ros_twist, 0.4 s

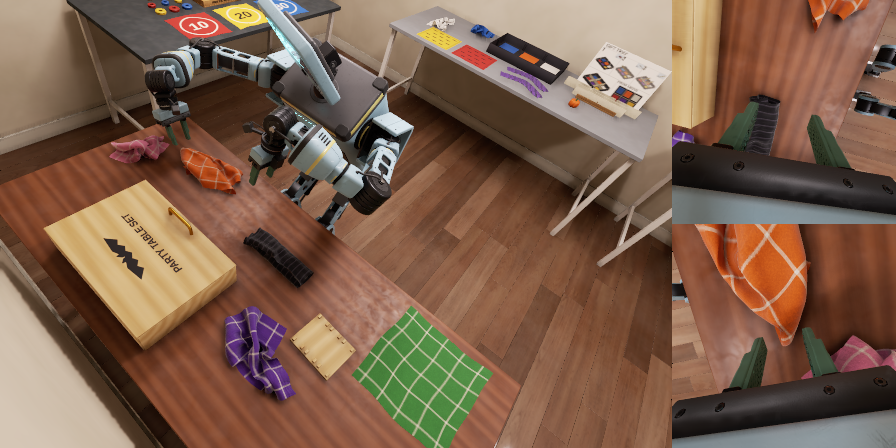R 507 -342 74, 0 32 -95, 100 -1 0, 44. L 513 90 215, 14 -15 -98, -99 0 -14, 60. Base. Camera 1074 667 1005, -57 -29 -76, -63 75 19

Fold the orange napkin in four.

right_twist: {linear: {x: -0.011, y: 0.036, z: 0.059}, angular: {x: -0.24, y: 0.00, z: 0.00}}
right_gripper: {position: 0.044}
left_twist: {linear: {x: -0.015, y: -0.126, z: -0.055}, angular: {x: 0.10, y: 0.10, z: 0.02}}
left_gripper: {position: 0.060}
cmd_vel: {linear: {x: 0.000, y: 0.000}, angular: {z: 0.000}}
